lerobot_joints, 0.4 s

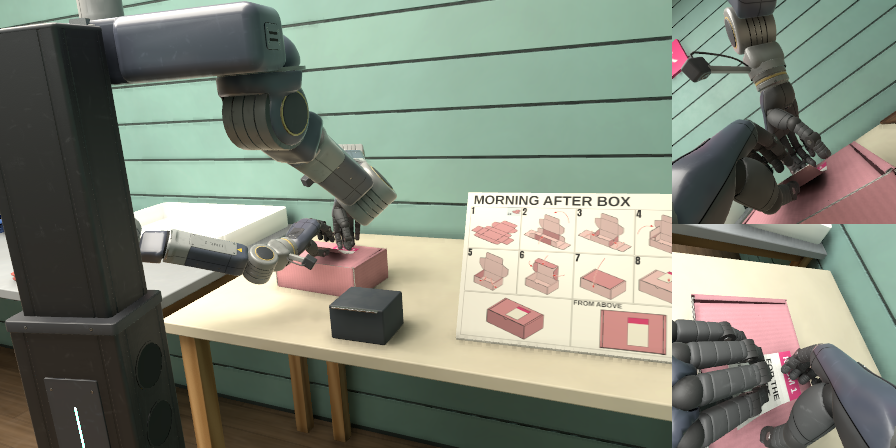R joints 19 57 -49 47 44 -70 -10, 642 -173 105, -22 -10 -97, 88 41 -24, 70, tips 15 4 125, 21 90 125, 4 89 125, -13 90 122, -27 90 109. L joints -6 37 -75 51 -79 -46 124, 606 -136 117, 78 -28 -56, -53 20 -83, 18, tips 15 -29 125, 21 -62 126, 4 -62 125, -13 -63 122, -28 -65 109. Torso joints 640. Base. Camera -740 -520 532, 94 25 -25, 23 -97 -8
{"right_j1.pos": 18.5, "right_j2.pos": 57.2, "right_j3.pos": -49.1, "right_j4.pos": 47.4, "right_j5.pos": 43.5, "right_j6.pos": -69.6, "right_j7.pos": -10.3, "right_grip.pos": 73, "right_thumb_x.pos": 15.0, "right_thumb_y.pos": 4.3, "right_thumb_z.pos": 124.5, "right_index_x.pos": 21.1, "right_index_y.pos": 90.0, "right_index_z.pos": 125.2, "right_middle_x.pos": 4.0, "right_middle_y.pos": 89.4, "right_middle_z.pos": 125.1, "right_ring_x.pos": -12.6, "right_ring_y.pos": 89.7, "right_ring_z.pos": 121.7, "right_little_x.pos": -27.0, "right_little_y.pos": 90.3, "right_little_z.pos": 108.8, "left_j1.pos": -5.6, "left_j2.pos": 37.2, "left_j3.pos": -74.7, "left_j4.pos": 51.4, "left_j5.pos": -78.7, "left_j6.pos": -45.9, "left_j7.pos": 124.4, "left_grip.pos": 19, "left_thumb_x.pos": 15.1, "left_thumb_y.pos": -28.7, "left_thumb_z.pos": 124.6, "left_index_x.pos": 21.1, "left_index_y.pos": -61.9, "left_index_z.pos": 125.8, "left_middle_x.pos": 4.1, "left_middle_y.pos": -61.8, "left_middle_z.pos": 125.3, "left_ring_x.pos": -12.9, "left_ring_y.pos": -63.0, "left_ring_z.pos": 121.6, "left_little_x.pos": -28.1, "left_little_y.pos": -64.6, "left_little_z.pos": 109.3, "t1.pos": 640.1, "forward.pos": 0.0, "left.pos": 0.0, "turn_left.pos": 0.0}

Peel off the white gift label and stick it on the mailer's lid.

{"right_j1.pos": 18.1, "right_j2.pos": 57.4, "right_j3.pos": -49.2, "right_j4.pos": 46.1, "right_j5.pos": 43.7, "right_j6.pos": -69.7, "right_j7.pos": -10.6, "right_grip.pos": 78, "right_thumb_x.pos": 15.0, "right_thumb_y.pos": 3.9, "right_thumb_z.pos": 124.5, "right_index_x.pos": 21.1, "right_index_y.pos": 93.9, "right_index_z.pos": 124.4, "right_middle_x.pos": 3.9, "right_middle_y.pos": 93.6, "right_middle_z.pos": 125.5, "right_ring_x.pos": -12.6, "right_ring_y.pos": 90.4, "right_ring_z.pos": 121.7, "right_little_x.pos": -27.4, "right_little_y.pos": 92.2, "right_little_z.pos": 108.5, "left_j1.pos": -1.6, "left_j2.pos": 33.9, "left_j3.pos": -76.1, "left_j4.pos": 56.7, "left_j5.pos": -79.7, "left_j6.pos": -46.4, "left_j7.pos": 121.2, "left_grip.pos": 16, "left_thumb_x.pos": 14.5, "left_thumb_y.pos": -31.5, "left_thumb_z.pos": 124.7, "left_index_x.pos": 21.1, "left_index_y.pos": -61.8, "left_index_z.pos": 125.8, "left_middle_x.pos": 4.1, "left_middle_y.pos": -62.0, "left_middle_z.pos": 125.4, "left_ring_x.pos": -12.9, "left_ring_y.pos": -63.1, "left_ring_z.pos": 121.6, "left_little_x.pos": -28.0, "left_little_y.pos": -64.6, "left_little_z.pos": 109.2, "t1.pos": 639.8, "forward.pos": 0.0, "left.pos": 0.1, "turn_left.pos": 0.0}
